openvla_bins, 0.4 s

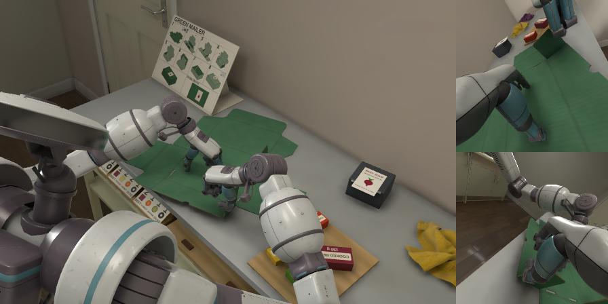R -44 148 1384, -20 68 70, -82 -51 26, 2, tips 26 29 133, 30 52 80, 8 50 80. L -74 70 1557, -1 77 64, -95 -20 23, 81, tips 22 12 151, 21 -124 154, 9 -54 93. Base. Camera 1059, 2 -77 -63

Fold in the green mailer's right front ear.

142 98 138 128 128 128 3 128 128 128 128 128 128 128 128 128 128 128 128 128 128 128 142 128 128 128 128 128 128 128 128 128 128 128 128
